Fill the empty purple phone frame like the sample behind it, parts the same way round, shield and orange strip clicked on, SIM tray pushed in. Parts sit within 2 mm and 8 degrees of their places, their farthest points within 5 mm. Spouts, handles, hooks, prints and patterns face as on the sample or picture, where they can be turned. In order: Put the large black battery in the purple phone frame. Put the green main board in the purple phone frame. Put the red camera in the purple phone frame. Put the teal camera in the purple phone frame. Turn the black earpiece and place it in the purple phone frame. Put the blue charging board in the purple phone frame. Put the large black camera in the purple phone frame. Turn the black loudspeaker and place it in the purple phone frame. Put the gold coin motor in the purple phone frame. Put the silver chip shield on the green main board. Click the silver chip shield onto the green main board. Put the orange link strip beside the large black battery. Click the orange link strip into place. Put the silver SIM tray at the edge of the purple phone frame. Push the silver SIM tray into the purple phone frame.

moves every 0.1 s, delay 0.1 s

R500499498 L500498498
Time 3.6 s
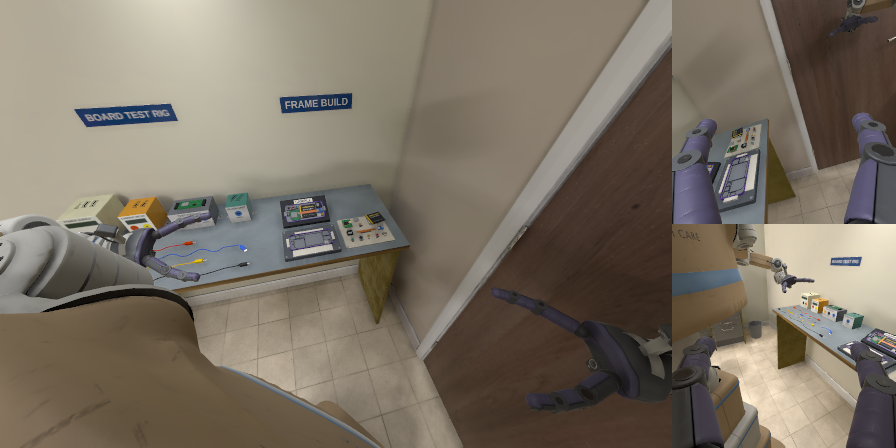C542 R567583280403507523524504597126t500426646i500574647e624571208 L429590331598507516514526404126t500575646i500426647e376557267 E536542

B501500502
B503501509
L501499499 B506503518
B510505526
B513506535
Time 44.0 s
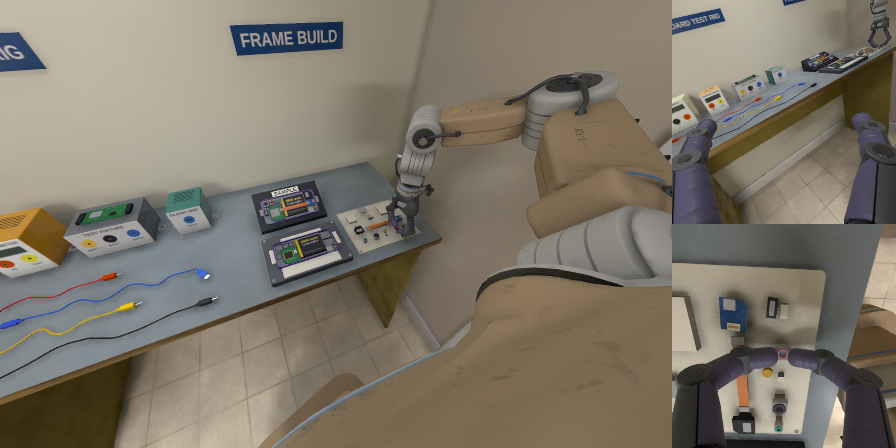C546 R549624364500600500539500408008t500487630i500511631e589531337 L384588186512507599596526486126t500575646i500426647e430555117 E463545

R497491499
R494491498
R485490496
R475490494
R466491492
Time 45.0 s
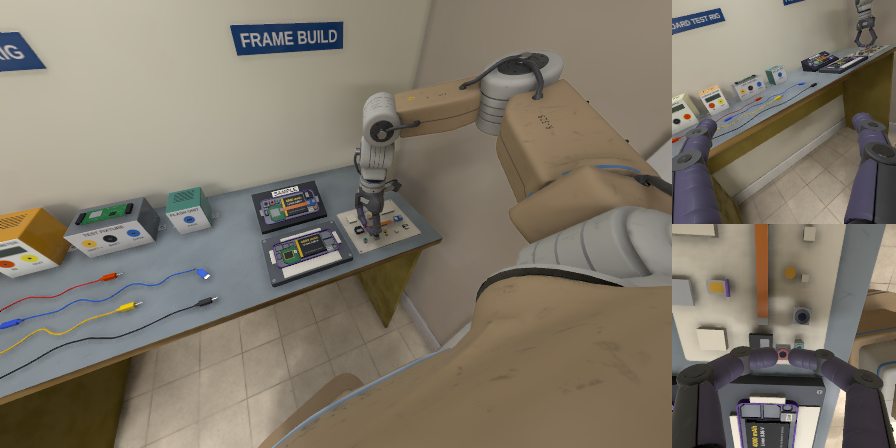C546 R522617358501600500538500408008t500487630i500511631e568526343 L384588186512507599596526486126t500575646i500426647e430555117 E463545

R450498489e452497499
R451498489
R452499489
R452500489
R452501490501501501500
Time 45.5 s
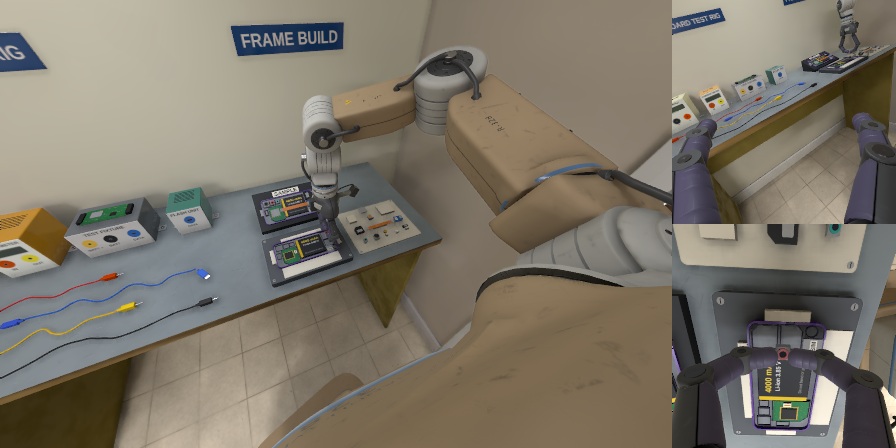C546 R495616352501600500538499408008t500487630i500511631e542526342 L384588186512507599596526486126t500575646i500426647e430555118 E463545

R455502490
R464503492
R472504494
R482504496
R490504497
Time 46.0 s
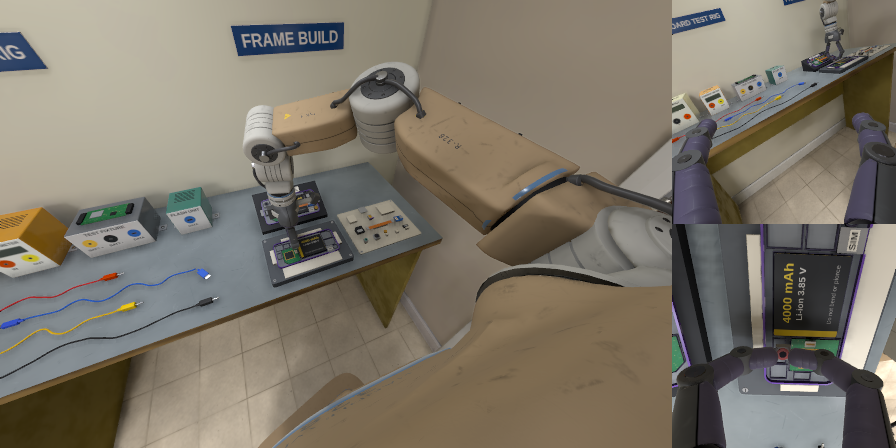C546 R472618348501600500538500407008t500487630i500511631e520530333 L385588186512507599596526486126t500575646i500426647e431555118 E463545

R496502498
hold
hold
hold
R502500500
R502501501
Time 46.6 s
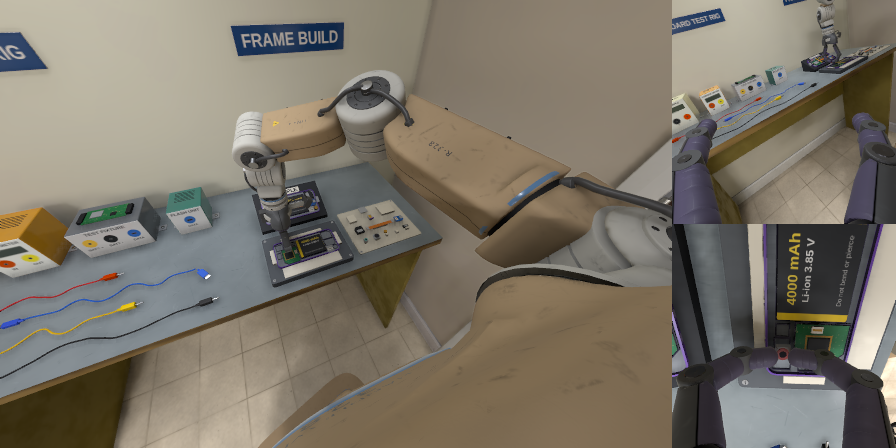C546 R469620347500600501538501407008t500487630i500511631e517531331 L385588186512507599596526486126t500575646i500426647e431555118 E463545

R502503501
R501504500
R501503499
R501502499
hold
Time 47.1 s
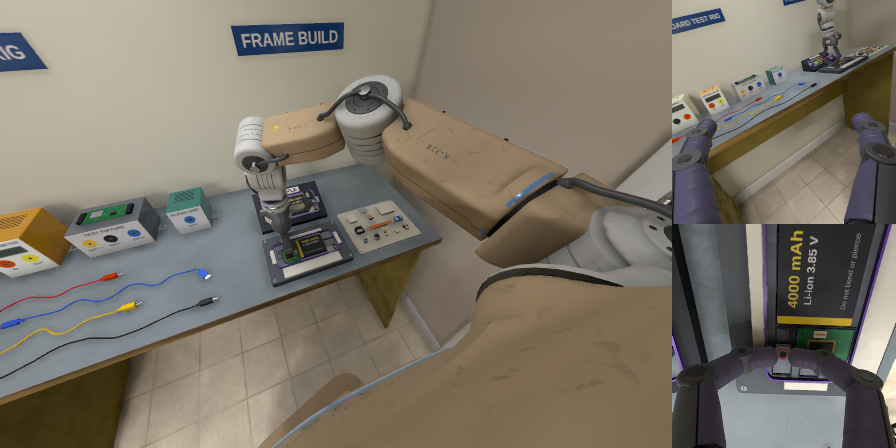C546 R469622347500600501538500407008t500487630i500511631e517532331 L384588186512507599596526486126t500575646i500426647e431555118 E463545

R502499500
hold
hold
R501499500
hold
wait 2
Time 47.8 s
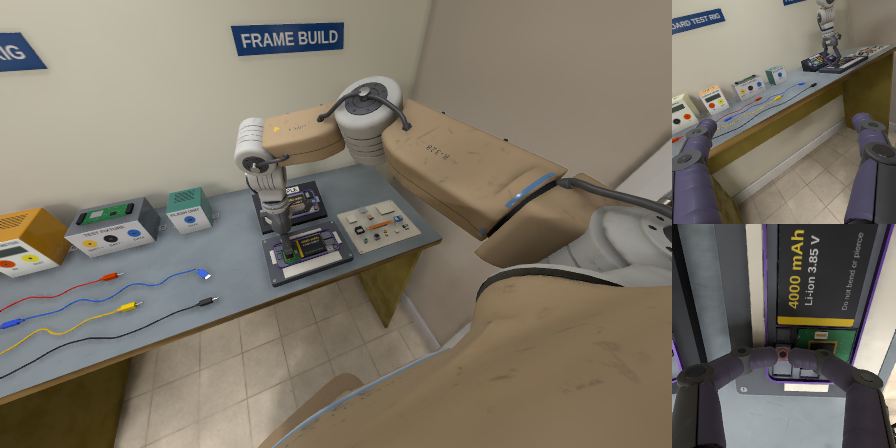C546 R469622347500600501538501407008t500487630i500511631e517533331 L384588186512507599596526486126t500575646i500426647e431555118 E463545

Rt500502499i500498499
Rt500500501i500499500
Rt500498500i500502500
Rt500496500i500504500
Ri500505500
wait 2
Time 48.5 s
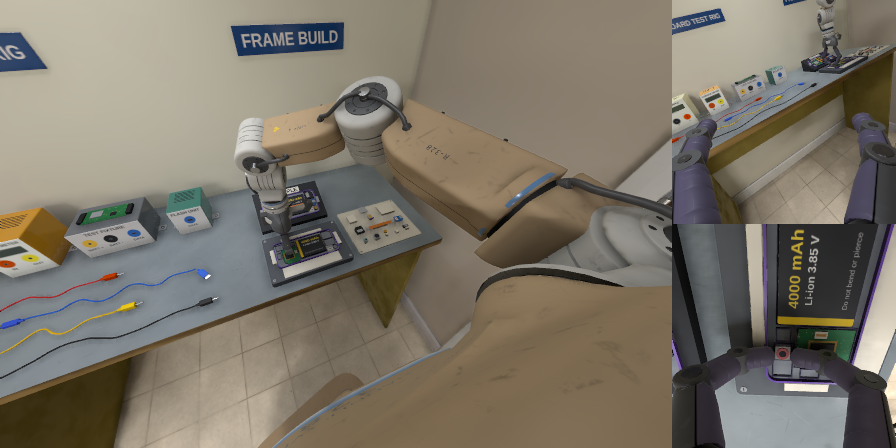C546 R469622347500600501538501407014t500483630i500514631e517533331 L384588186512507599596526486126t500575646i500426647e431555118 E463545

hold
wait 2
R501496500
R502493500t500502500i500499500
R505492500
R509492500
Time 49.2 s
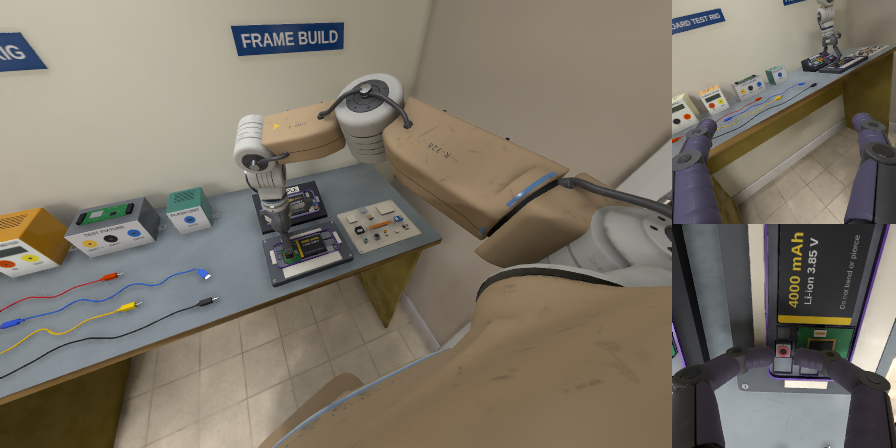C546 R469621347500600501538501407015t500484630i500516631e517532331 L385588186512507599596526486126t500575646i500426647e431555118 E463545

R517492501
R526493503
R536494504
R543495504e538490515
R546497505e540492513
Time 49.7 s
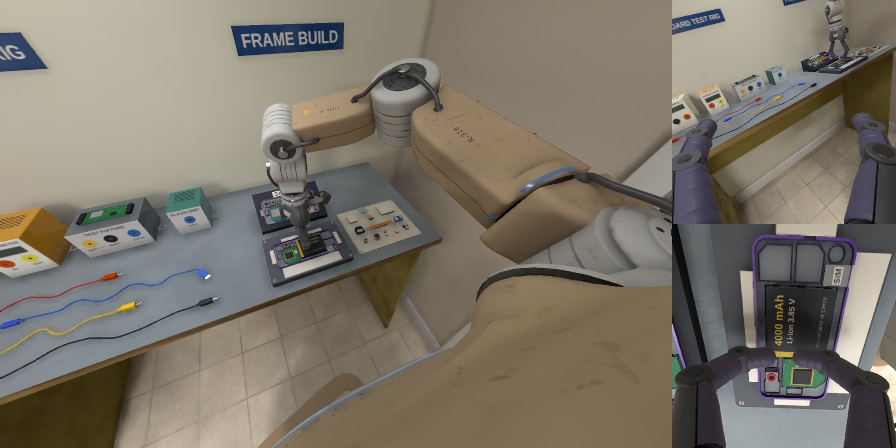C546 R482618349500600501538501407014t500485630i500515631e529529338 L385588186513507599596526486126t500575646i500426647e431555117 E463545

R549498505
R548499505
R549500505
R548501505
R545502505
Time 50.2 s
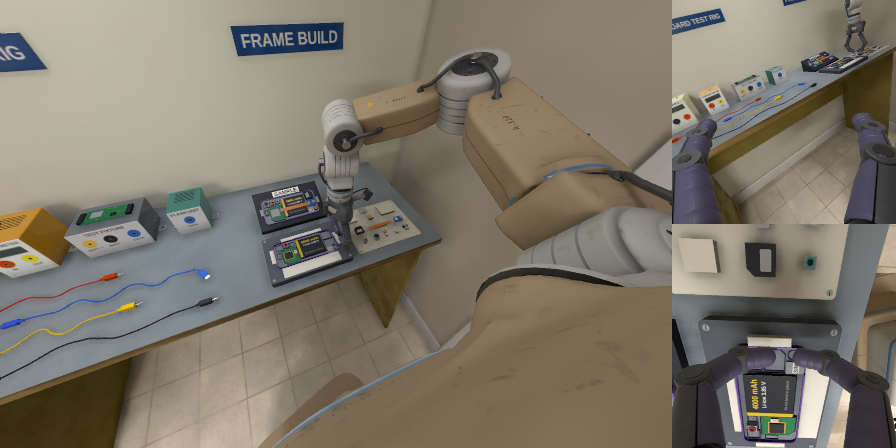C546 R508618352500600501538501407014t500485630i500515631e554526344 L384588186513507599596526486126t500575646i500426647e430555118 E463545

R538504504
R530505503
R520505502
R511505501
R505503500
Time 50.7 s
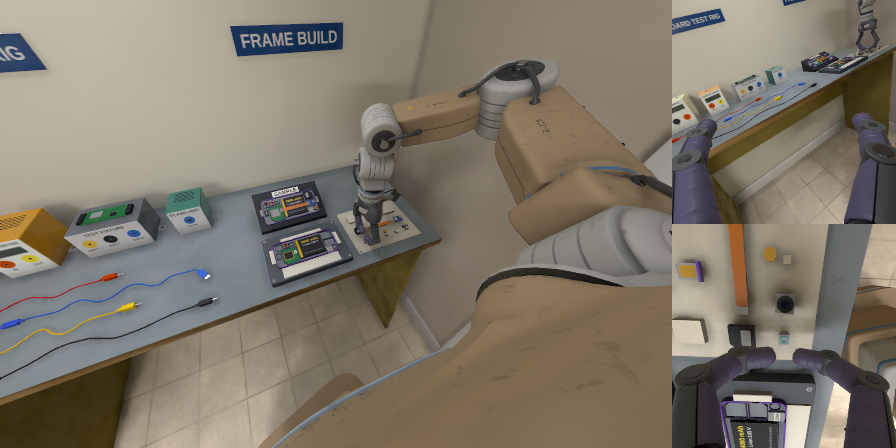C546 R524620354500600501538501407014t500485630i500515631e571529343 L384588186513507599596526486126t500575646i500426647e430555118 E463545

hold
hold
R501501500
R502503500
R502505500
R501506500500501500500
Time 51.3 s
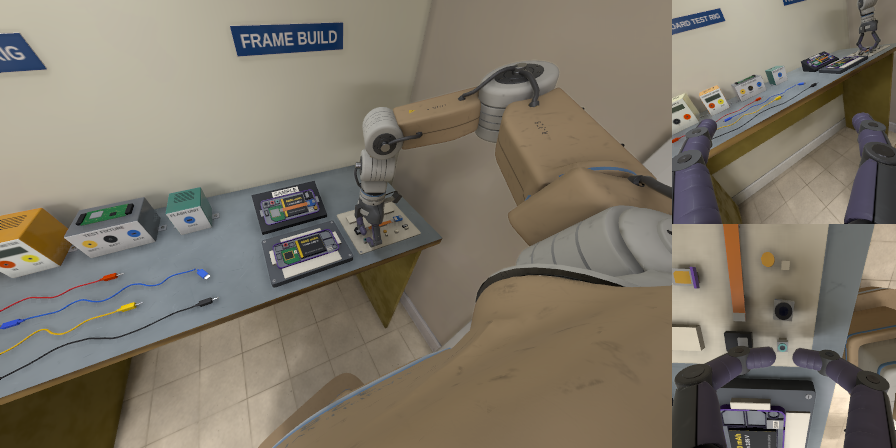C546 R525622354500600501538500407014t500485630i500515631e571530343 L384588186512507599596526486126t500575646i500426647e430555118 E463545

R501505500
R501503500
hold
hold
Rt500504500i500495500
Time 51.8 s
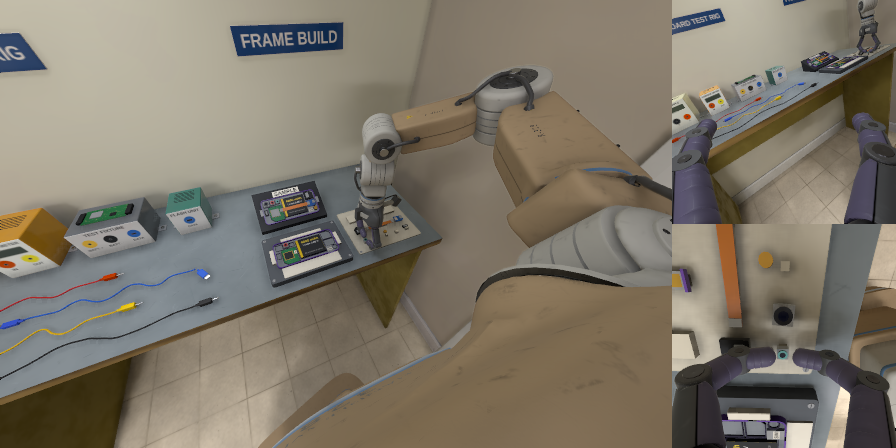C546 R525625354501600501537500407014t500485630i500515631e571531343 L384588186512507599596526486126t500575646i500426647e430555118 E463545

hold
Rt500504500i500495500
Rt500503500i500495500
Rt500501500i500498500
Rt500500499i500497498
Rt500501498i500496497
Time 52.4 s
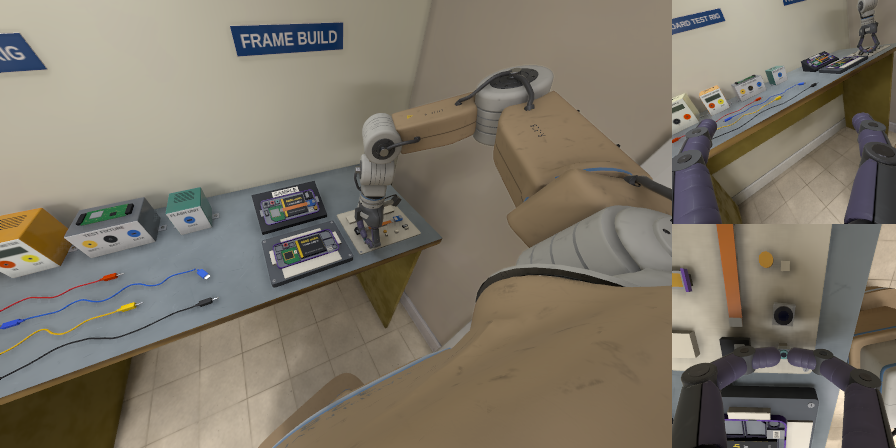C546 R525625354501600501537500407005t500489631i500510632e571531343 L384588186512507599596526486126t500575646i500426647e430555118 E463545

Rt500503498i500494497
hold
Ri500495498
hold
hold
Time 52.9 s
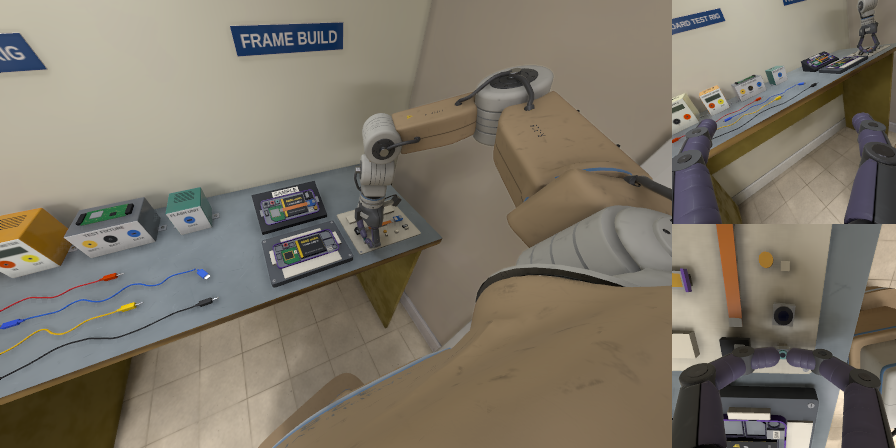C546 R525625354501600501537500407005t500488630i500510631e571531343 L384588186512507599596526486126t500575646i500426647e430555118 E463545

R501496499
R500493499
R499492500
R496491499
R488489498
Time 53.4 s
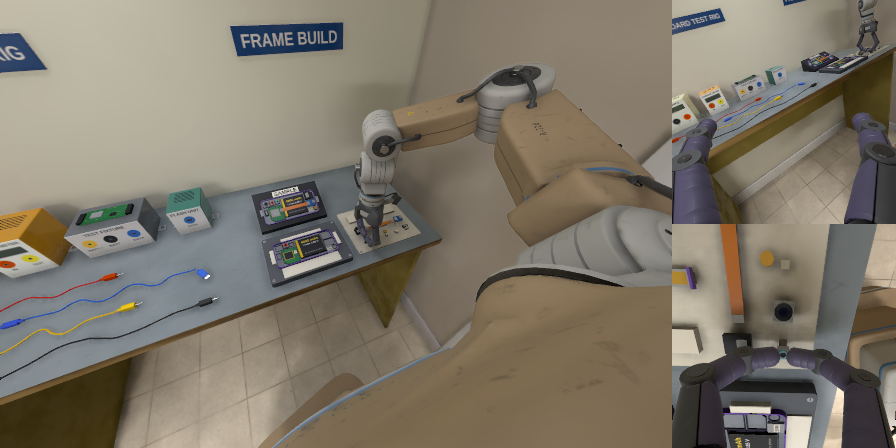C546 R524623354500600501537500407005t500488630i500510631e571530343 L384588186512507599596526486126t500575646i500426647e430555118 E463545

R480489498
R470490497e469490501
R462491495e463493501
R458493495e459496499
R457496495
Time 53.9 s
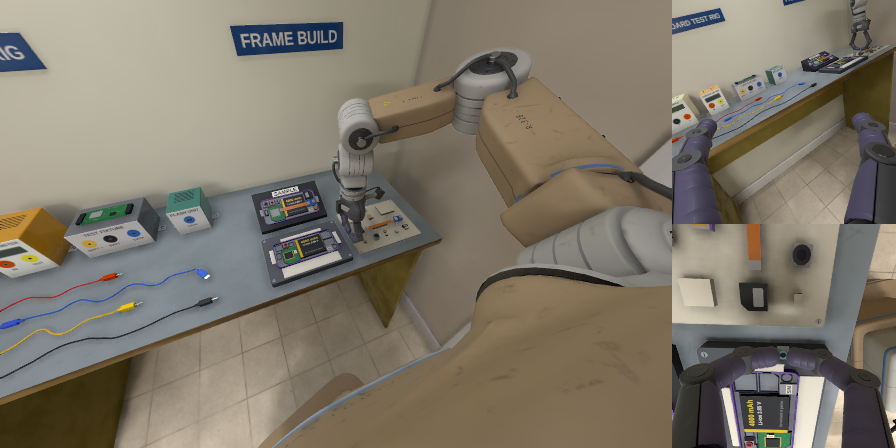C546 R511618352501600501537500407005t500488630i500510631e558527344 L384588186512507599596526486126t500575646i500426647e430555118 E463546

R456497495
R456498495
R457500495501499501500
R460502496
R468503496
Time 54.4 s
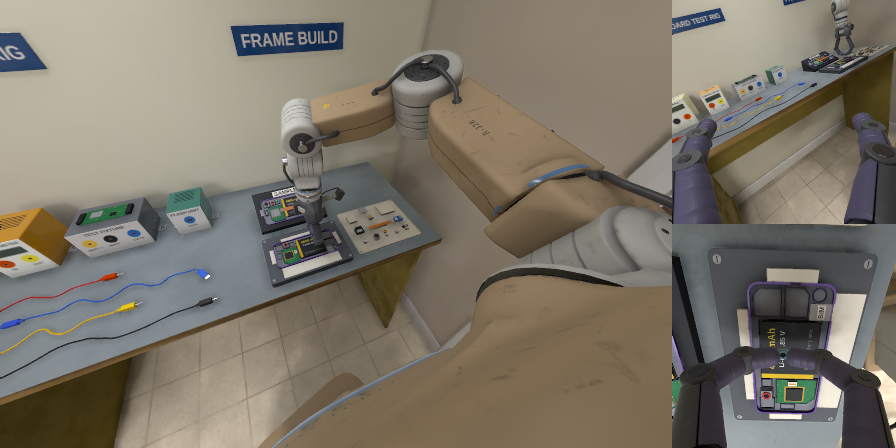C546 R486617350501600501537500407005t500488630i500510631e534527340 L384588186512507599596526486126t500575646i500426647e430555118 E463545

R475504497500500500500
R484505498
R491505499
hold
R501500500
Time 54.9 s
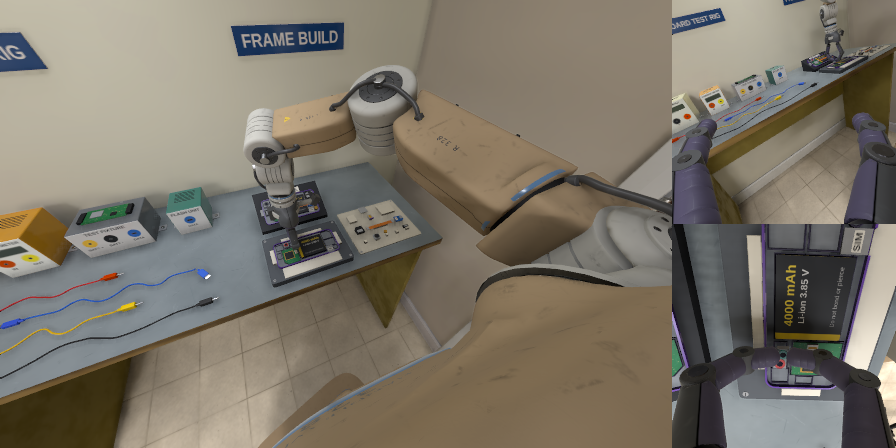C546 R473620349501600501537500407005t500488630i500510631e521530334 L385588186512507599596526486126t500575646i500426647e431555118 E463545

hold
hold
R501500500
R501501500
R501503500
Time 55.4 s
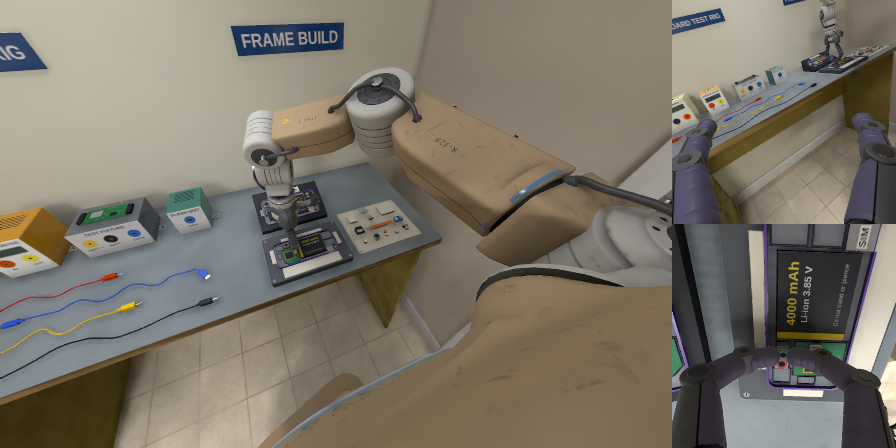C546 R473620349501600501538500407005t500488630i500510631e520531334 L384588186512507599596526486126t500575646i500426647e430555118 E463545

R501504500
R501504500
R501502499
hold
hold
